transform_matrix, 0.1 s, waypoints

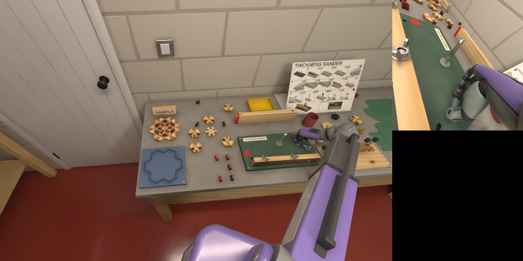R 698 -142 28, -1 0 -100, 52 86 -1, 16, tips 17 23 104, 17 72 105, 6 36 87, -9 32 79, -18 32 71. Base. Camera 26 195 831, 57 20 -80, 33 -94 0
matrix: -0.857 0.515 -0.012 0.698 0.515 0.857 -0.002 -0.142 0.009 -0.008 -1.000 0.028; gripper: 0.016; thumb: 0.017 0.023 0.104; index: 0.017 0.072 0.105; middle: 0.006 0.036 0.087; ring: -0.009 0.032 0.079; little: -0.018 0.032 0.071
base: 0.000 0.000 0.000

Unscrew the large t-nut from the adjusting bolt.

matrix: -0.118 0.993 -0.003 0.695 0.993 0.118 0.002 -0.144 0.003 -0.003 -1.000 0.029; middle: 0.006 0.036 0.085; ring: -0.009 0.032 0.078; little: -0.018 0.033 0.071
